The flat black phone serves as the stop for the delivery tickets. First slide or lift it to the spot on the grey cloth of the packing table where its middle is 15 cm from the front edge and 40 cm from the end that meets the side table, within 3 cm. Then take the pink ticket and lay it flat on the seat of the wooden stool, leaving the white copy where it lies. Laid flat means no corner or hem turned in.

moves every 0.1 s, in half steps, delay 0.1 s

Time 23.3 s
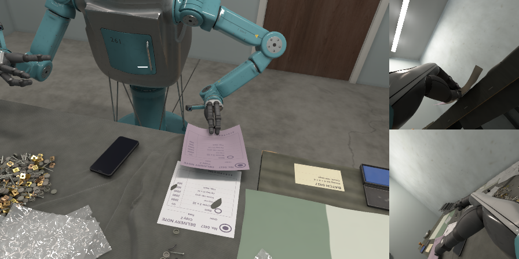C540 R400612444599497490490498401096t515488623i521606624m504606625e355660530 L522661443504539408498592539000t515460625i521451625m504452626e574627525

Le482538561
Lt501491498e476540564
Le470542564
Le464542565
Le456544563
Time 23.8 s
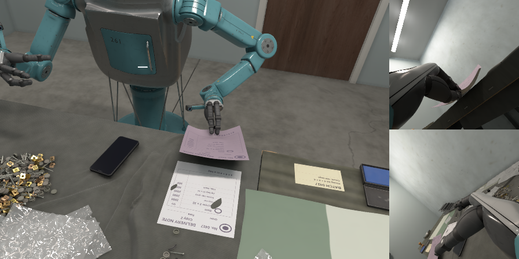C540 R400612444599497490490498401096t515488623i521606624m504606625e355660530 L522661443504539408498592539000t515461625i521452625m504453626e569637542

L502500502e454540555
L510500505500498500500e473520538
L519500511500496500500
L529500518498494500500
L538498523498494500500
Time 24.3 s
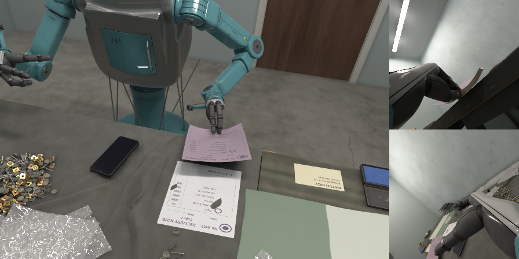C540 R400612444599497490490498401096t515488623i521606624m504606625e355660530 L524661444506539408497592539000t515461625i521452625m504453626e561644554

L548498527500492500500
L554498528500490500500
L563498534500488500500
L569500539500486500500
L573500543500486500500
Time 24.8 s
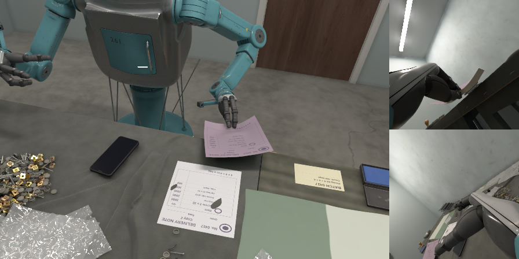C540 R400612444599497490490498401096t515488623i521606624m504606625e355660530 L538660452513539409494592538000t515461625i521452625m504453626e564635562

L577500543500486500500
L579502543500484500500
L577508541500482500500
L573522539500480500500e493486521
L569538535502480500500
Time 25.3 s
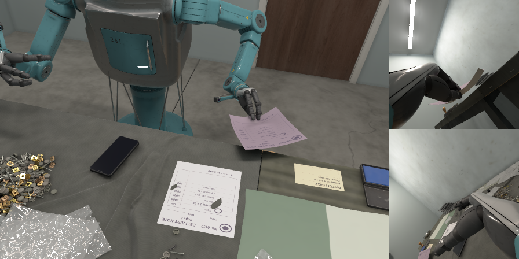C540 R400612444599497490490498401096t515488623i521606624m504606625e355660530 L558661463525539411489592537000t515461625i521451625m504453626e564625571

L560556526504480502500
L549568519504478502500
L539578513506478502500
L531582510506480504500
L525586508506480504500e484552473
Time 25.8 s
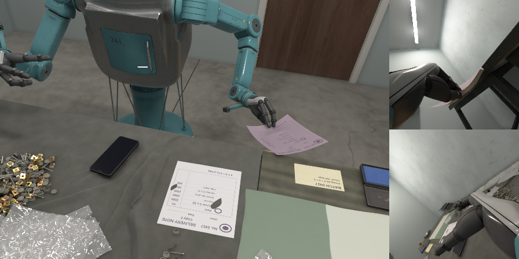C540 R400612444599497490490498401096t515488623i521606624m504606625e355660530 L574677470540542419481591537000t515461625i521451625m504453626e560632572

L521588509508482503500e482550473
L513586513508486503500
L503584520508490505500
L494578524508494505500
L488572527508498505500
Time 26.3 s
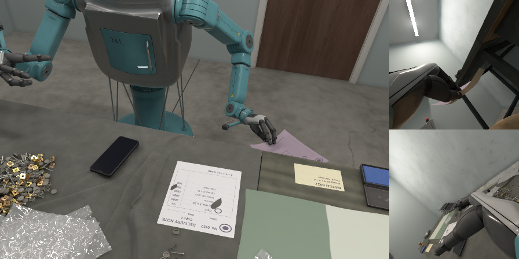C540 R400612444599497490490498401096t515488623i521606624m504606625e355660530 L579700474550548428473588539000t515461625i521451625m504453626e554646566

L486566529508500505500
L486558529
L486550527504500502500
L486546523
L489540521502500502500
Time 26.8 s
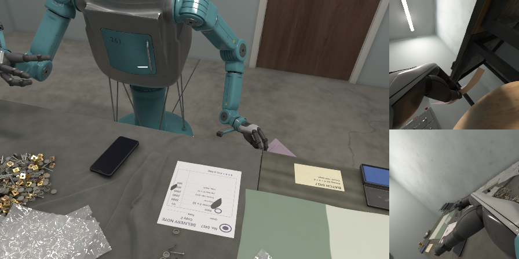C540 R400612444599497490490498401096t515488623i521606624m504606625e355660530 L575717481549553431470585544000t515461625i521451625m504453626e548653564

L491532519
L491526515
L493520513
L496512506
L498504502
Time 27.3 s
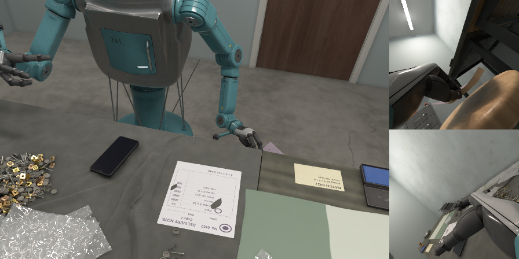C540 R400612444599497490490498401096t515488623i521606624m504606625e355660530 L573725486548554431469584544000t515461625i521451625m504453626e543657562

hold
hold
hold
L502500504510500505500
L502500506519498513500
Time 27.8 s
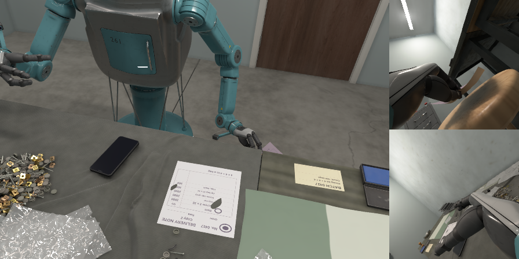C540 R400612444599497490490498401096t515488623i521606624m504606625e355660530 L572726486548554431469584544000t515461625i521451625m504453626e543657562

L502500506521498517500
L500502506519500515500m501502499
L500502504513502509500t501495498i500499500m500499499
Lt500496498m500498499
L500500500504500502500t500503499i500491501m500491500
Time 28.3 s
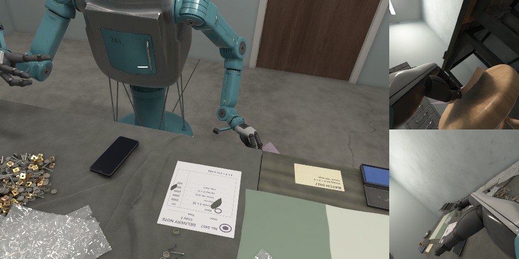C540 R400612444599497490490498401096t515488623i521606624m504606625e355660530 L573727488541569441460572557000t515460625i521451625m504452626e548650567

L500500498506500504500t500509499i500486501m500486500
L502500498509500507500t501516499i500478500m501478500
L502500500513500509500t501520499i500477498m500481499
L502500500515500509500t500519500i500479499m500484500
L502500498515500511500t500516500i500483500m500485500
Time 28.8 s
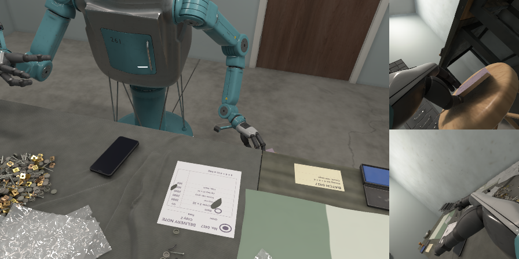C540 R400612444599497490490498401096t515488623i521606624m504606625e355660530 L573727488538575446457566562028t515475624i521432625m504431625e550647568

L500500498515500511500
L500498500513500509500i500495500
L496498504
L493500513502500502500
L489500521
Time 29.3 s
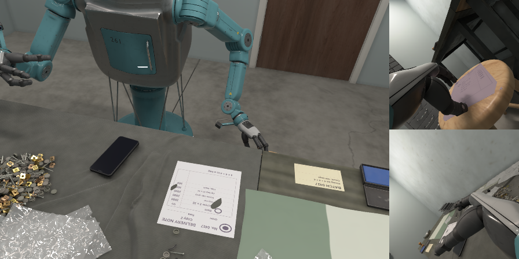C540 R400612444599497490490498401096t515488623i521606624m504606625e355660530 L572727488531584455452555568060t515490624i521415625m504416625e553643570

L488496525
L486484527496502498500
L488470525492504495500
L491456519489506493500
L495446510487508493500
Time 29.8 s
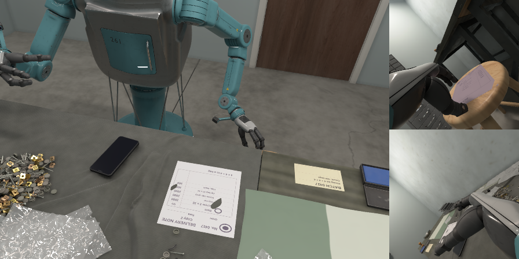C540 R400612444599497490490498401096t515488623i521606624m504606625e355660530 L569724495532582453454557568060t515491624i521415625m504416625e552640574

L497442508485510493500
L497442508485510491500
L497448508487508491500
L496454506489506493500
L498458506490506495500
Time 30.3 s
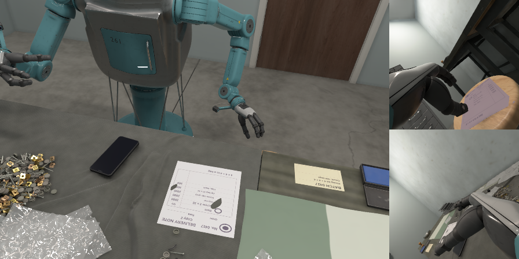C540 R400612444599497490490498401096t515488623i521606624m504606625e355660530 L568709497534574441463568564060t515491624i521415625m504416625e555631579

L498464504490506495500
L498470504492504497500
L498476502494504496500
L500486502
hold
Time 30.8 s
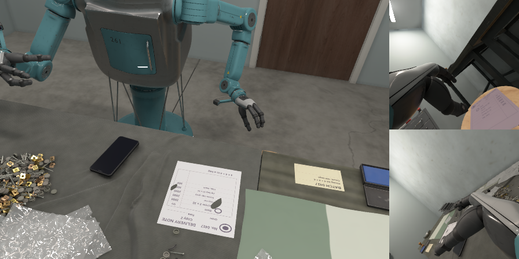C540 R400612444599497490490498401096t515488623i521606624m504606625e355660530 L567699498534567434469574560060t515491624i521415625m504416625e556625581

hold
hold
hold
hold
hold
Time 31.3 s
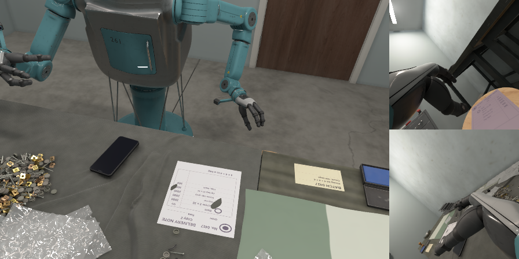C540 R400612444599497490490498401096t515488623i521606624m504606625e355660530 L567699498534567434470574560060t515491624i521415625m504416625e556625581

hold
hold
hold
hold
hold
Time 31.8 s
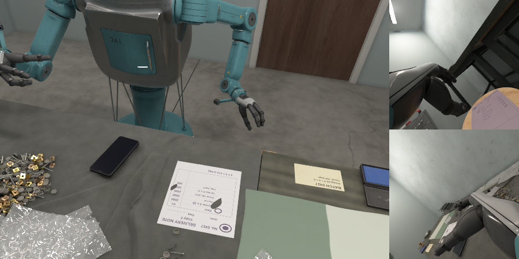C540 R400612444599497490490498401096t515488623i521606624m504606625e355660530 L567699498534567434470574560060t515491624i521415625m504416625e556625581

done
